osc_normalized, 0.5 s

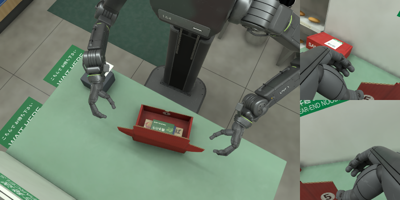R 483 -131 230, 24 81 -54, 96 -28 -1, 36, tips 13 15 104, 18 64 106, 3 64 105, -11 64 102, -23 66 92. L 423 278 218, 51 -69 -51, -80 -60 1, 36, tips 13 -15 105, 18 -64 106, 4 -64 105, -10 -64 102, -23 -66 92. Base. Camera 682 130 1080, -34 -15 -93, -43 90 1

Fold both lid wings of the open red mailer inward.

[0.034, 0.063, -0.036, 0.013, -0.005, 0.014, 0.11, 0.000, 0.000, 0.000, 0.000, 0.000, 0.000, 0.000, 0.000, 0.000, 0.000, 0.000, 0.000, 0.000, 0.000, 0.000, -0.001, 0.001, -0.001, 0.000, 0.000, 0.000, 0.11, 0.000, 0.000, 0.000, 0.000, 0.000, 0.000, 0.000, 0.000, 0.000, 0.000, 0.000, 0.000, 0.000, 0.000, 0.000, 0.000, 0.000, 0.000]
